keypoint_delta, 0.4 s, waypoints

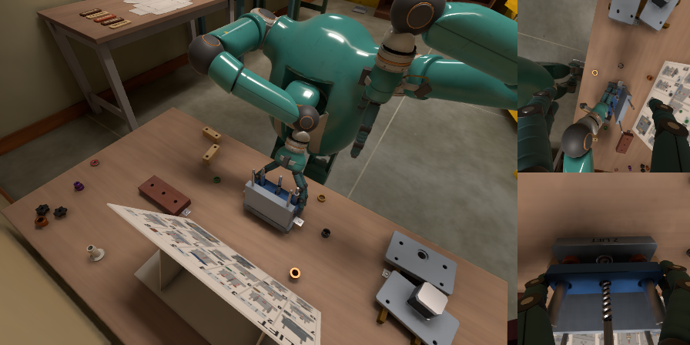R 95 618 462, -22 91 -35, 84 0 -54, 126, tips 0 -81 141, 12 83 141, -12 83 141. L 246 349 440, -1 100 0, -38 0 -93, 126, tips 0 75 145, 12 -74 147, -12 -74 147. Base. Camera 682, 4 75 66, 100 -6 0

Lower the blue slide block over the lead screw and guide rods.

R500512500500500500500499500t500533509i500474508m500469509 L500500500
